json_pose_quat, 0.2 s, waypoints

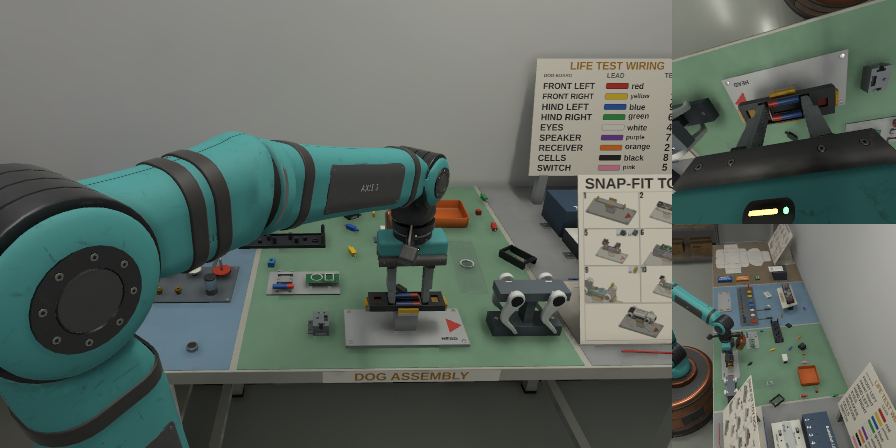R 505 -170 86, 0 -2 -100, -29 96 -2, 47. Camera -208 -238 616, 84 24 -48, 27 -96 0
{"arm": {"position": [0.505, -0.170, 0.086], "rotation": [0.000, -0.148, 0.989, -0.011], "gripper": 0.047}}

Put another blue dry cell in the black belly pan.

{"arm": {"position": [0.511, -0.137, 0.110], "rotation": [0.000, -0.148, 0.989, -0.012]}}
